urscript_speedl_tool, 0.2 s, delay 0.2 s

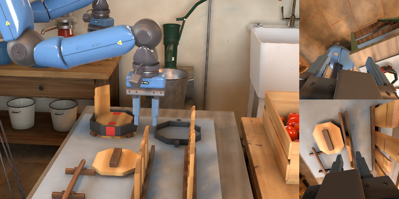R -6 439 1075, 0 100 0, 100 0 -10, 36. L -182 401 1706, 0 100 0, 75 0 -66, 94. Base. Camera 603, 0 34 94, 100 -1 0

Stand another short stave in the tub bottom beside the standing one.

speedl(in_tool([-0.002, 0.000, 0.091, -0.04, -0.01, -0.04]), a=5) # right
rq_move(255) # right
speedl(in_tool([0.000, 0.000, 0.000, 0.00, 0.00, 0.00]), a=5) # left
rq_move(0) # left
set_base([0.000, 0.000, 0.00])
